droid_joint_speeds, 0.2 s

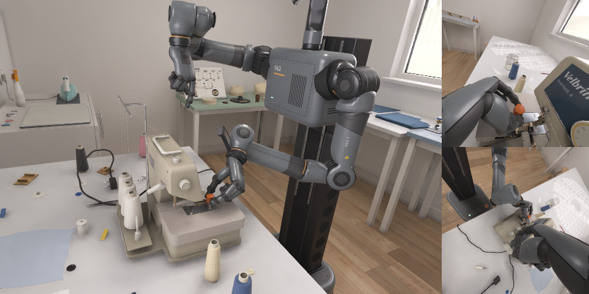R joints 84 52 -53 108 98 -101 -30, 521 -89 1123, 22 -52 -83, -16 82 -55, 0, tips 35 77 95, 30 110 121, 6 40 65, -13 38 60. L joints -2 8 -38 111 -48 -94 146, 509 168 868, 76 -4 -65, 8 -99 15, 6, tips 16 -30 123, 25 -61 124, 6 -45 64, -14 -43 56. Torso joints 643. Base. Camera 849 767 1312, -47 -79 -38, -87 49 6

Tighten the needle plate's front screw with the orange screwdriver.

[-0.01, 0.00, 0.00, -0.01, -0.01, 0.01, -0.01, 1.00, 0.000, 0.000, 0.000, 0.000, 0.000, 0.000, 0.000, 0.000, 0.000, 0.000, 0.000, 0.000, 0.02, 0.12, -0.02, 0.07, 0.12, 0.02, -0.04, 1.00, 0.000, 0.000, 0.000, 0.000, 0.000, 0.000, 0.000, 0.000, 0.000, 0.000, 0.000, 0.000, 0.002, 0.000, 0.000, 0.00]
